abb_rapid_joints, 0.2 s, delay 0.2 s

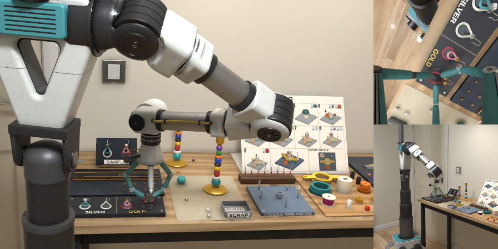R joints 32 56 -82 132 41 -83 62, 302 -188 18, -4 -1 -100, 97 26 -4, 25, tips 0 -18 167, 17 10 167, -17 10 168. Torso joints 521. Base. Camera -911 -409 720, 94 9 -33, 12 -99 7
MoveAbsJ [31.6,55.8,-81.6,132.0,40.6,-83.1,62.3], vmax, fine, tool0;
g_MoveTo 25.1;
Set_thumb [0.0,-18.0,167.2];
Set_index [16.8,9.8,167.2];
Set_middle [-16.5,10.2,167.5];
Set_torso [521.0];
Set_base [0.0,0.0,0.0];

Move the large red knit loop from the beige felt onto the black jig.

MoveAbsJ [31.4,55.6,-81.9,131.4,40.2,-82.5,62.0], vmax, fine, tool0;
g_MoveTo 10.2;
Set_thumb [0.0,-15.4,166.1];
Set_index [13.7,7.9,165.9];
Set_middle [-12.6,8.0,165.9];
Set_base [0.2,0.1,0.0];
